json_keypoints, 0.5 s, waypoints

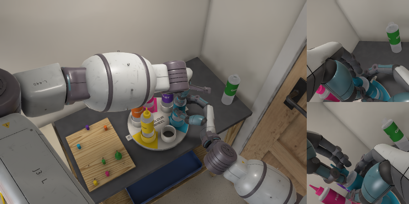R 678 11 936, 73 66 -20, 67 -74 0, 39, tips 22 29 153, 34 89 154, 9 88 154. L 686 15 991, -2 -2 -100, -93 37 1, 34, tips 21 -31 153, 34 -85 154, 9 -85 155. Base. Camera 129 215 1757, 58 -10 -81, -18 -98 -1
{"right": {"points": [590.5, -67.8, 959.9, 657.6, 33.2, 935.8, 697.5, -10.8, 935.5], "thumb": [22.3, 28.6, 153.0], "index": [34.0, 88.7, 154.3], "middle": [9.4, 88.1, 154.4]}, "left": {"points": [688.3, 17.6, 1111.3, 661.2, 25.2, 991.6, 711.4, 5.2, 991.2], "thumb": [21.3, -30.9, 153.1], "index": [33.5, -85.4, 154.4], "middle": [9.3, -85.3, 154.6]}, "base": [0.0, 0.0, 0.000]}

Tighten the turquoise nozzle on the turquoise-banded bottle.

{"right": {"points": [591.4, -67.9, 959.3, 663.8, 27.2, 935.0, 693.1, -5.2, 934.7], "thumb": [22.0, 51.7, 147.1], "index": [32.5, 76.6, 151.6], "middle": [8.7, 77.2, 151.2]}, "left": {"points": [690.7, 18.4, 1109.8, 666.0, 2.8, 990.3, 712.8, 30.2, 989.4], "thumb": [21.4, -30.6, 153.1], "middle": [9.4, -85.2, 154.7]}, "base": [0.2, -0.3, 0.000]}
